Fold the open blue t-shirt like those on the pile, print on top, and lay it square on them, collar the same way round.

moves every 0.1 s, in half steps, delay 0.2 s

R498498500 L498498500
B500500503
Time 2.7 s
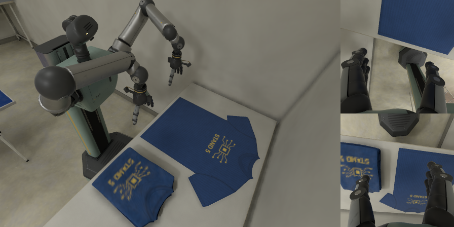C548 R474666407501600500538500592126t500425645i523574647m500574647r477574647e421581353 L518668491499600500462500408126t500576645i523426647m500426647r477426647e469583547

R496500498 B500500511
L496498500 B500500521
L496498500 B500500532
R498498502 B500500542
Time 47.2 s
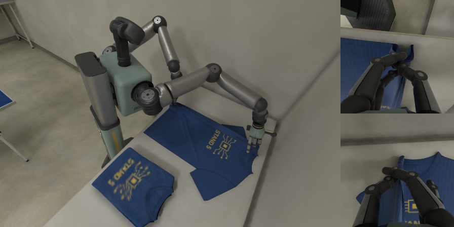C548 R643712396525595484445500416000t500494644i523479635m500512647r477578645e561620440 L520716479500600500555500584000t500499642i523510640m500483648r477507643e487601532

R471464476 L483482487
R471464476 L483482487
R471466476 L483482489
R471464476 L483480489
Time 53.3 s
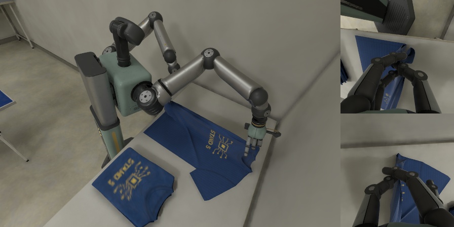C548 R623683374525596484445500416000t500494644i523479635m500512647r477578645e553602438 L509701468487597480553524581000t500499641i523510639m500483648r477508642e481601543

R521522517 L509514511494498504500
R519522517 L509512511494498506500
R517520517 L507512512494500506500
R515516515 L507510510494500504500
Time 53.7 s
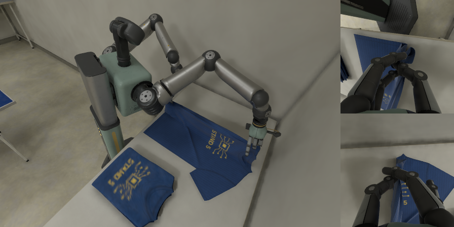C548 R628689379525596484445500416000t500494644i523479635m500512647r477578645e555605438 L512704470484596475552529580000t500499641i523510639m500483648r477508642e482604545

R509512511 L504506508496500502500
R504506506 L502504504
R500502502
hold
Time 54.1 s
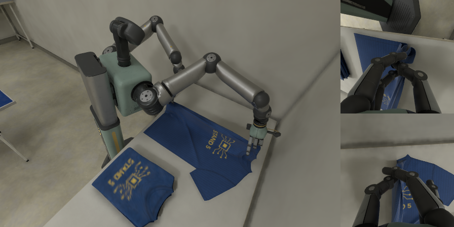C548 R631693382525596484445500416000t500494644i523479635m500512647r477578645e556607439 L514706472481594472552534579000t500499641i523510639m500483648r477508642e482607547

hold
R498496500
hold
hold
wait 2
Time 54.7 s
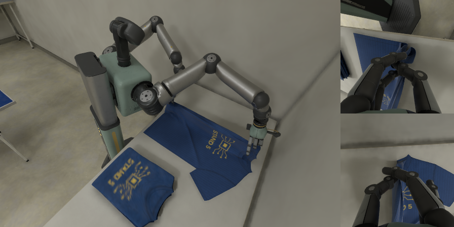C548 R632693382525596484445500416000t500494644i523479635m500512647r477578645e556607439 L514707472481594472552534579000t500499641i523510639m500483648r477508642e482607547

hold
R500500504 L498500504
R504504506 L500502508
R507508512 L503506510498500500500
R511512517 L507508512
R515516521 L509510517
R515518521 L511510519500498502500
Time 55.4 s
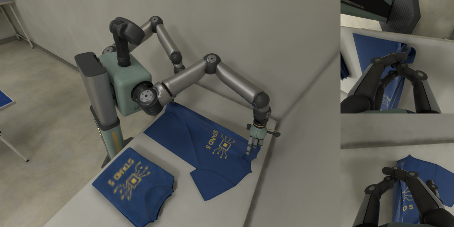C548 R633695384525596484445500416000t500494644i523479635m500512647r477578645e557608439 L515708473481594471552534578000t500499641i523510639m500483648r477508642e482608548

R517520521 L511512519
R517518523 L509512517
R515518523 L509512517
R515518523 L509512519498500500500e502502498
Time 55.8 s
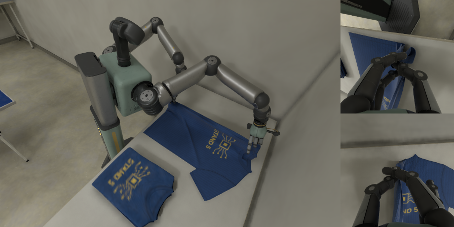C548 R637699388524596484445500416000t500494644i523479635m500512647r477578645e558612440 L518710477481594471551535579000t500499641i523510639m500483648r477508642e483610548

R517518523 L511510519e502502498
R517520523 L511510519
R517520523 L511512519
R517518523 L511512519500500500500
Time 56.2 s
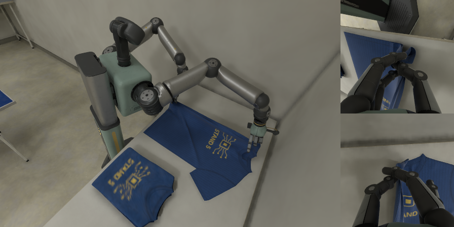C548 R641704394524596484445500416000t500494644i523479635m500512647r477578645e559615440 L520713481480593470551536578000t500499641i523510639m500483648r477508642e483610549

R515518523 L509510519
R515518521 L509510517
R517520523 L511512519
R517520523 L511512519498500502500
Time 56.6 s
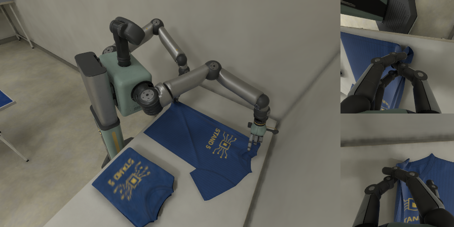C548 R644708398524596484445500416000t500494644i523479635m500512647r477578645e560618440 L523716484480593470551536578000t500499641i523510639m500483648r477508642e483611549

R515518521 L511510519
R515518523 L509512517
R517518523 L509512517
R517518521 L509510519
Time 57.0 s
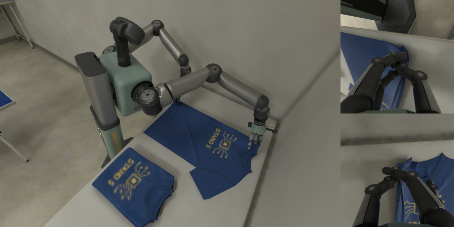C548 R648713403524596484445500416000t500494644i523479635m500512647r477578645e562622439 L526718488479593469551537577000t500499641i523510639m500483648r477508642e484614549

R515518523 L511510519
R515518523 L511512517
R517520523 L509512519
R517520523 L509512519498500500500
